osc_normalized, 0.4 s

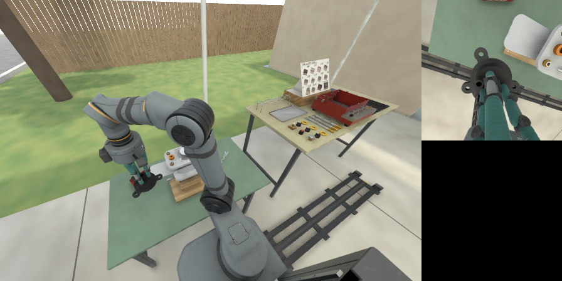R 427 229 378, 1 1 -100, 91 -42 0, 28. Base. Camera 15 131 864, 66 -34 -67, -45 -89 0

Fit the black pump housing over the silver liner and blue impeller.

[0.160, -0.387, 0.409, 0.000, 0.000, 0.000, 1.00, 0.000, 0.000, 0.000]
